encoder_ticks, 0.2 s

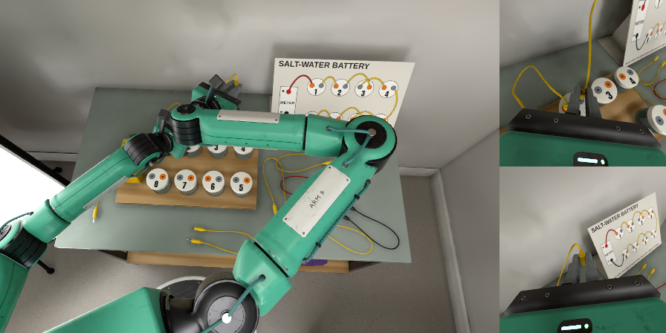R joints 104 70 -108 128 -151 107 107, 553 -476 338, 53 -74 -42, -82 -58 -1, 11. L joints 59 -10 -77 72 -137 47 15, 586 -337 137, 33 -70 -64, -90 -43 0, 11. Torso joints 641. Base. Camera 66 -291 1062, 34 -16 -93, -42 -91 1
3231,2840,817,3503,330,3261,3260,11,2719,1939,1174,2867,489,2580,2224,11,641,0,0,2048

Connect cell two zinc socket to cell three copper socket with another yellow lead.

3231,2840,817,3503,330,3261,3260,0,2713,1938,1171,2860,486,2571,2221,0,641,0,0,2048
